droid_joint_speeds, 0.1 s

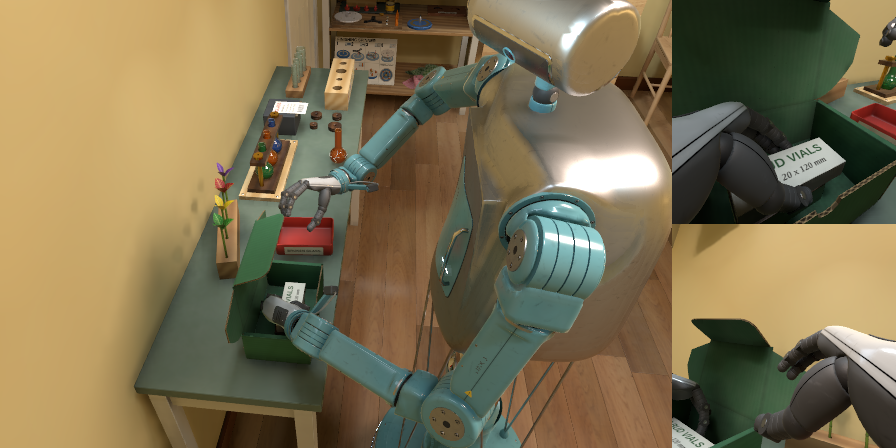R joints 36 58 -77 94 47 34 38, 449 -164 165, 32 81 -50, 70 16 69, 56, tips 15 11 124, 21 82 125, 4 83 125. L joints 13 13 -31 87 48 -37 20, 447 1 54, -7 -71 -70, -99 15 -5, 43, tips 16 -15 124, 21 -74 125, 5 -72 125. Torso joints 434. Base. Camera 254 727 962, 9 -74 -67, -99 -12 0

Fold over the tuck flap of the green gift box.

[-0.14, -0.04, 0.19, -0.03, 0.50, -0.36, 0.08, 0.42, 0.000, 0.000, 0.000, 0.000, 0.000, 0.000, 0.000, 0.000, 0.000, 0.00, 0.00, 0.00, 0.00, 0.01, 0.00, 0.00, 0.70, 0.000, 0.000, 0.000, 0.000, 0.000, 0.000, 0.000, 0.000, 0.000, 0.000, 0.000, 0.000, 0.00]
